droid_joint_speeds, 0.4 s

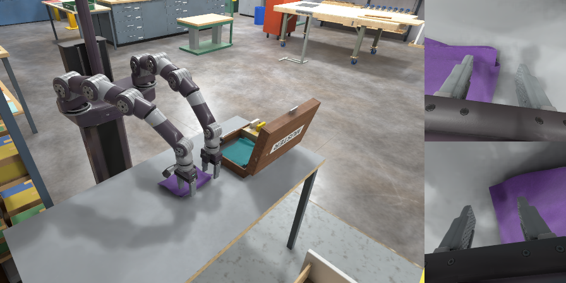R joints -17 82 5 42 -1 49 -71, 597 -27 44, 4 -1 -100, -100 2 -4, 62. L joints -5 73 16 46 5 44 -90, 594 130 42, 2 -7 -100, 100 -2 2, 62. Torso joints 795. Base. Camera 1245 -604 893, -54 62 -57, 75 67 1

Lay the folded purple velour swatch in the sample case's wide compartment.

[0.01, 0.13, -0.04, -0.11, 0.01, 0.03, 0.01, 0.34, 0.00, 0.11, -0.03, -0.08, 0.00, 0.00, 0.00, 0.34, 0.000, 0.000, 0.000, 0.000]
